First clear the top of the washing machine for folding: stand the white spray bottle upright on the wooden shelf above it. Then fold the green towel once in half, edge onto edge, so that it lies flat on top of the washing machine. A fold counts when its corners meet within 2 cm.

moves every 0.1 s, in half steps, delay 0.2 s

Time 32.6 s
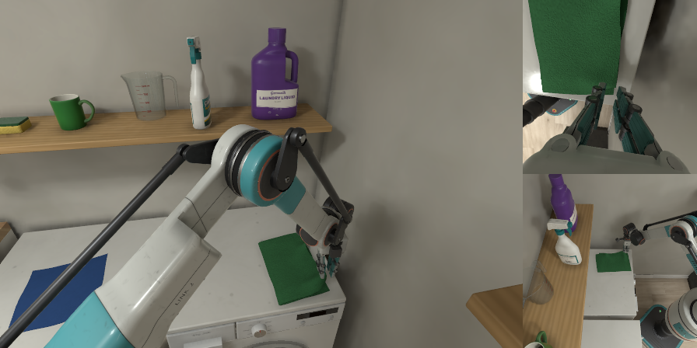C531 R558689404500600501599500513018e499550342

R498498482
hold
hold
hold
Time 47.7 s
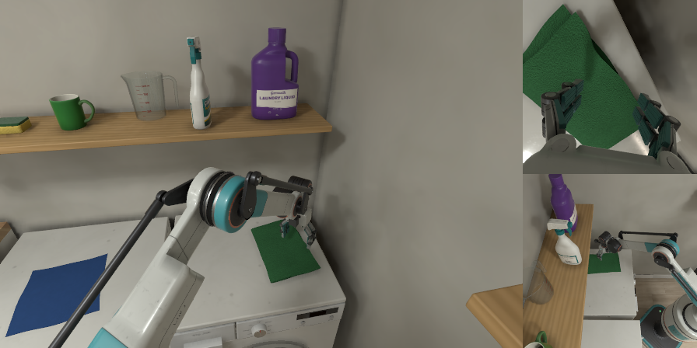C531 R540696454508599507579498438096e482580358

R505496537506534497497
R503498537506534497500
R505498537506536499497
R505498537504536499500
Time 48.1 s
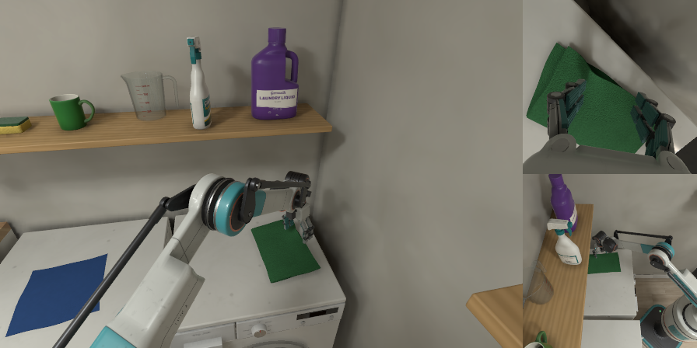C531 R541695462511599507562499422090e482585361

R506498533505532497500
R504498529505526497500
R501498520504520499500
R501498508
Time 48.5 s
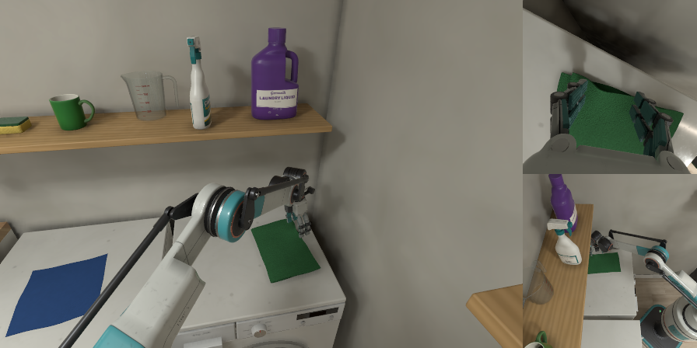C531 R542696470515599507539501408087e481593365

R502496500502502500500
hold
hold
hold
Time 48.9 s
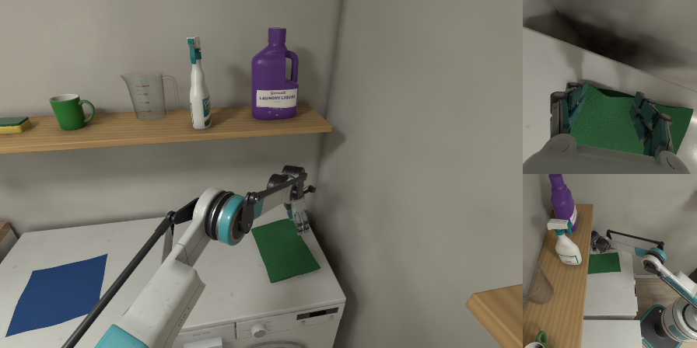C531 R542696474516599507530502405087e481597366

R498498498
hold
R500498498
hold
hold
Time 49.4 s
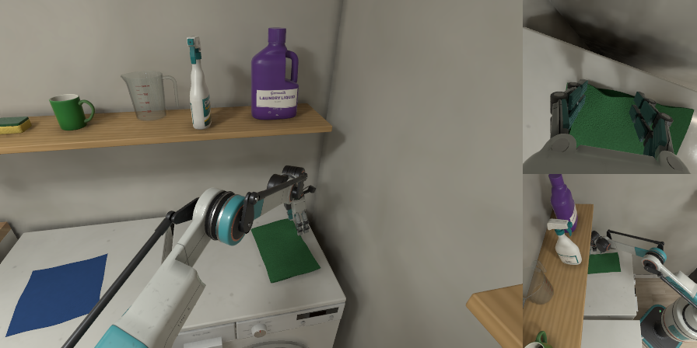C531 R542696474516598507530502405087e481596366

hold
R501514496
R500530498
R500532498500500500497
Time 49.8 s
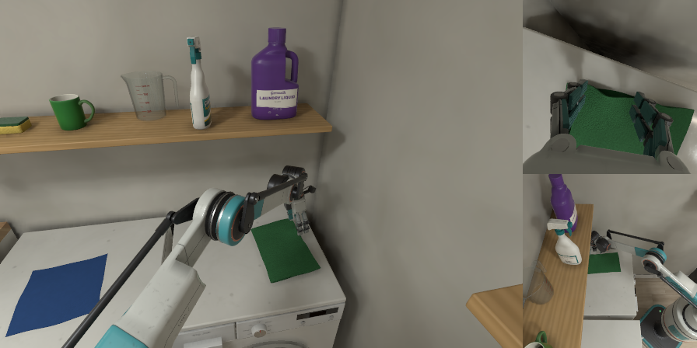C531 R542696474516598507530502405087e481597366

R498522498
R499516496
R500514498
hold
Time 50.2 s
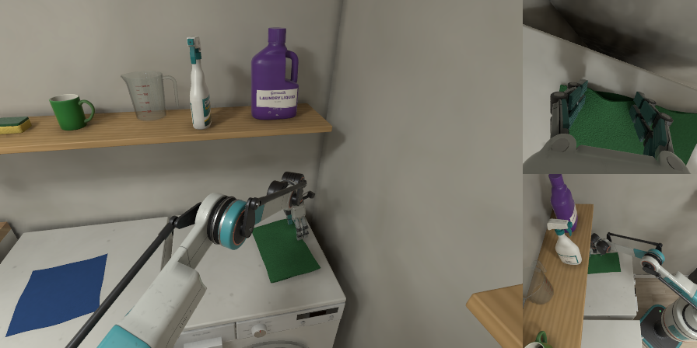C531 R542704473516598507530502405084e481601367

R500502498
hold
hold
hold
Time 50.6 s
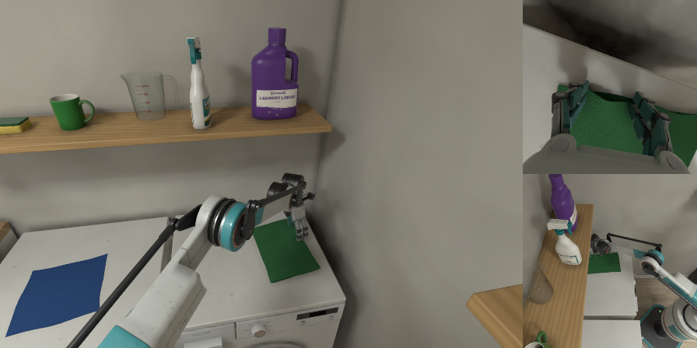C531 R542704473516599507530502405084e482602367

hold
R500504500502500498504
R500504502502500498508
R499504504
R499506506502502500512
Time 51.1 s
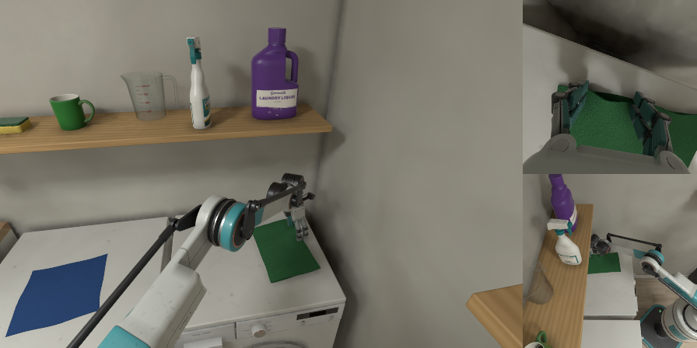C531 R542705473516598507531502405085e482603368

R499504504
R498502502500500500503
R498502502
R499502504502500500504
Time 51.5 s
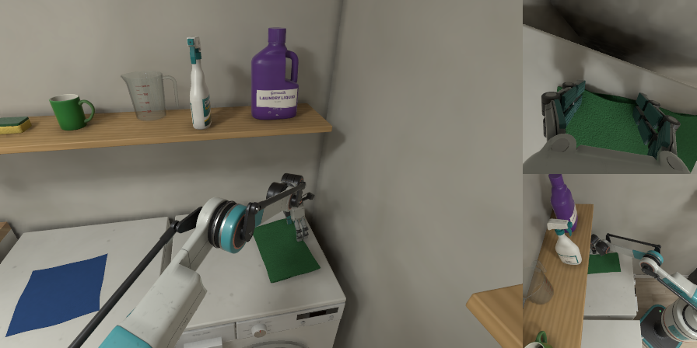C531 R542706475516599506530501405100e481605368

R499504504
R500504502500500498503
R500502502
R500502502502500500504
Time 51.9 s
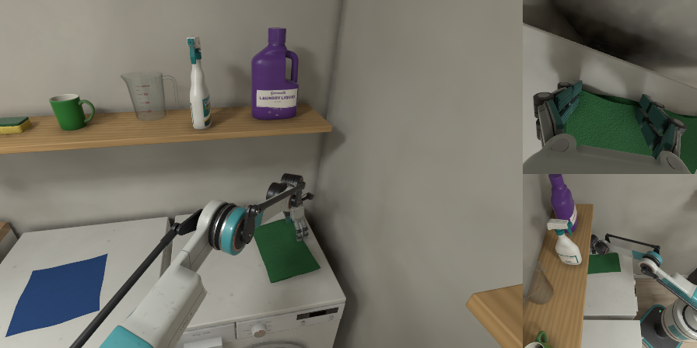C531 R542706476516599507530502405108e481607369

R500502502
R500502502
hold
hold
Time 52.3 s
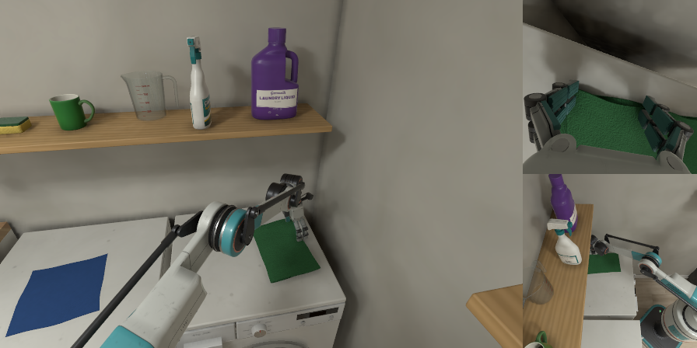C531 R541707477516598506530501405114e481609369

hold
R500482498
R500462498
R497452492
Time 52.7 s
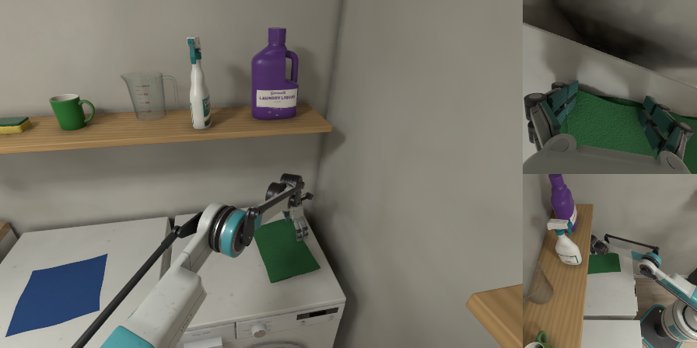C531 R541707477516599506530501405114e481609369

R492446483500500500505
R481434473
R473426464500500500507
R475434464
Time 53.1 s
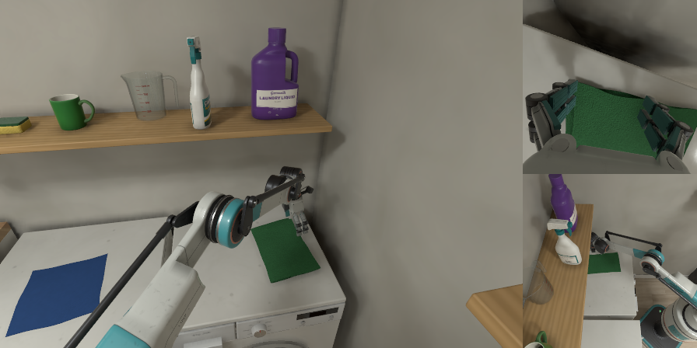C531 R540697475516598507530501405114e480600368

R482448471
R490472485
hold
hold
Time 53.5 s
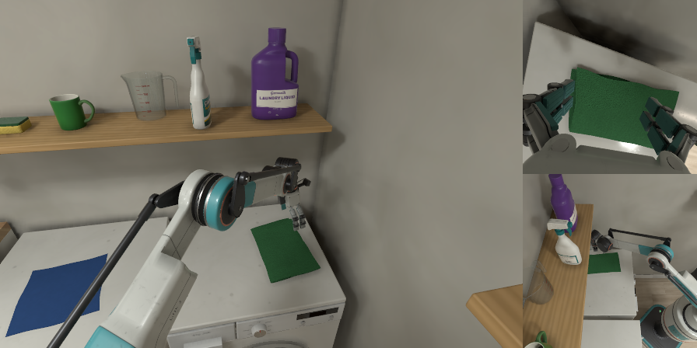C531 R535684468516598507530502405120e476581362

hold
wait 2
R502496498
R502494498
hold
